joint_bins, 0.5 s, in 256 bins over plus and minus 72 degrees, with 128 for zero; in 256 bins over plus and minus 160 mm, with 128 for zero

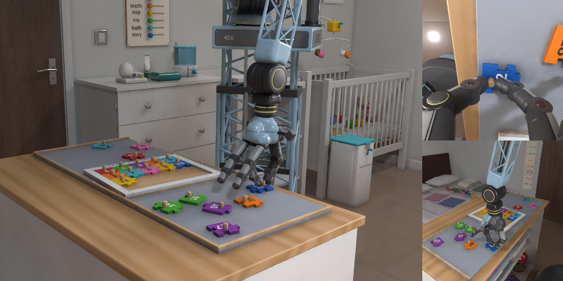R joints -30 61 -15 110 53 16 4, 615 173 42, 0 0 -100, 84 -54 0, 9, tips 0 -19 176, 30 125 157, 0 13 178, -30 124 157. Torso joints 766. Base. Camera 1973 451 480, -93 -29 -24, -30 95 1

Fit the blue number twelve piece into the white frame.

128 122 125 131 124 131 126 0 128 133 127 128 117 137 128 121 125 128 118 136 128 128 128 128
